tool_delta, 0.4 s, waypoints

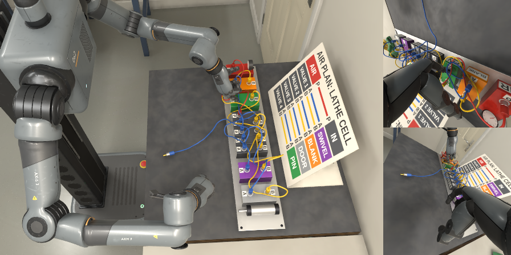R -28 1016 390, 0 100 1, 54 -1 84, 39, tips 17 8 115, 27 84 117, 6 44 75, -13 40 66. L 126 1035 848, 73 55 42, -3 -58 81, 70, tips 17 13 122, 29 -104 124, 6 -43 75, -13 -40 66. Base. Camera 1137, -4 84 54, 100 5 0

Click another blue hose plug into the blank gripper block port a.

R500500500500500500501t500500500i500500500m500500500r500500500 L481495517500500500501t500500500i500499500m500500500r500500500
